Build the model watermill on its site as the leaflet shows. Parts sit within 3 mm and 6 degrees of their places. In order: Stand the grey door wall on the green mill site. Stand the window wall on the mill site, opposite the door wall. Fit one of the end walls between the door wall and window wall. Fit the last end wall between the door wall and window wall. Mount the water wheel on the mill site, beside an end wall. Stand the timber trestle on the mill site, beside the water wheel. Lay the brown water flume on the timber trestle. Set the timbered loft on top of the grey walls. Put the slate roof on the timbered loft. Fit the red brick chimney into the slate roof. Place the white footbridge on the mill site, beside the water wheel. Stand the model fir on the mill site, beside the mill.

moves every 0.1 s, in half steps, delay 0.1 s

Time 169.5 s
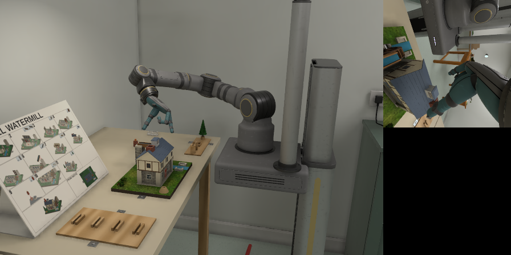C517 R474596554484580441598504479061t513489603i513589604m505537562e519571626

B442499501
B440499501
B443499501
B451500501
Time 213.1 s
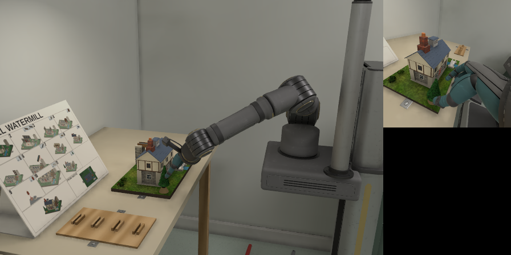C517 R484619519445582517525497597030t513510605i512569605m505537562e574555510

R478528510
R483526510
R488516508498500501500
hold
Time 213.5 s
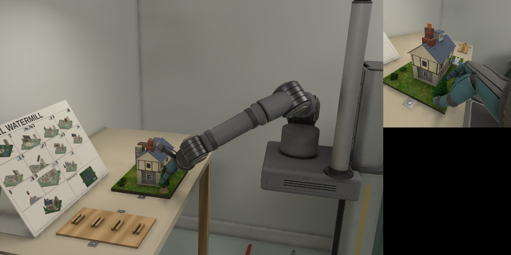C517 R480624520444582517525497597030t513510605i512569605m505537562e570558510

hold
hold
Rt500503499i500497500
Rt500505499i500495500
Rt500505500i500495501
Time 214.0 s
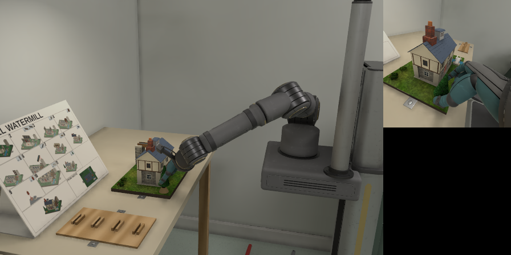C517 R480625520444581516525498597028t513511605i512568605m505537562e570559510

Rt500504500i500495500
Rt500504500i500495500
Rt500504500i500494500
Rt500504500i500495500
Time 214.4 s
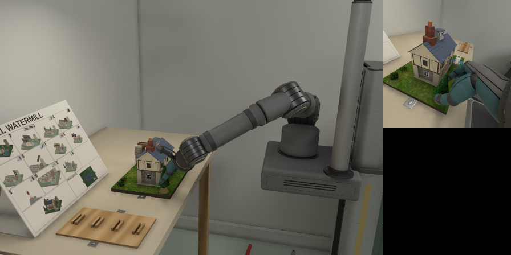C517 R480625520444581516525498597020t513517604i512562605m505537562e570559510

Rt500504500i500495500
Rt500504500i500494500
Rt499504500i500495500
Rt499504500i500494500
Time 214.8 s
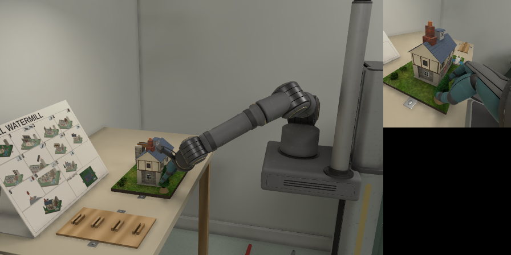C517 R480625520444581516525498597013t513521605i513556606m505537562e570559510

Rt500503499i501496499
R500498500t501503499i501496498m500500498
R500488500t501504499m500500497
R498474501t501506499i500495499
